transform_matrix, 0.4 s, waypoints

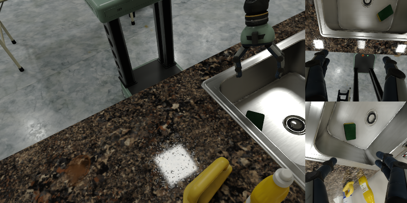R 748 -1 1002, 44 -11 -89, 74 60 29, 95, tips 0 -56 146, 12 56 147, -12 55 147. L 596 211 1105, 0 0 -100, 0 -100 0, 126, tips 0 75 145, 12 -74 147, -12 -74 147. Camera 1070 -484 1549, -58 22 -78, 48 87 -11
right matrix: -0.506 0.744 0.437 0.748 0.792 0.601 -0.108 -0.001 -0.343 0.291 -0.893 1.002; gripper: 0.095; thumb: 0.000 -0.056 0.146; index: 0.012 0.056 0.147; middle: -0.012 0.055 0.147
left matrix: 1.000 0.001 0.000 0.596 0.001 -1.000 0.000 0.211 0.000 0.000 -1.000 1.105; gripper: 0.126; thumb: 0.000 0.075 0.145; index: 0.012 -0.074 0.147; middle: -0.012 -0.074 0.147

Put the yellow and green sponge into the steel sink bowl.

done
